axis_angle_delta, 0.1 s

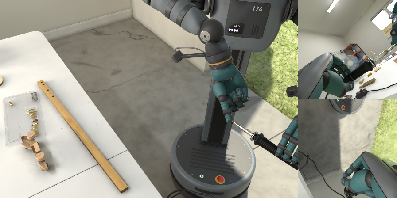R 486 -25 215, 81 30 -51, -59 33 -73, 0, tips 16 38 124, 17 52 126, 6 44 67, -10 41 60, -21 40 54. L 576 96 219, 69 -44 -57, -45 36 -82, 15, tips 15 -31 124, 21 -61 125, 4 -61 125, -12 -60 122, -28 -57 109. Camera 1064 -104 771, -73 -17 -67, -22 98 0

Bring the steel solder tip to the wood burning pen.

right position: 0.0 0.0 0.1; rotation: 0.59 0.80 0.06 8.6; gripper: 0.0; thumb: 0.1 0.6 -0.2; index: 0.0 -0.1 -0.1; middle: 0.0 0.0 0.0; ring: 0.0 0.0 0.0; little: 0.0 0.0 0.0
left position: 0.0 0.0 0.0; rotation: -0.90 0.20 -0.38 0.1; gripper: 0.1; thumb: 0.2 -2.0 -0.7; index: -0.1 1.1 -0.4; middle: 0.0 0.6 -0.3; ring: 0.0 0.2 0.0
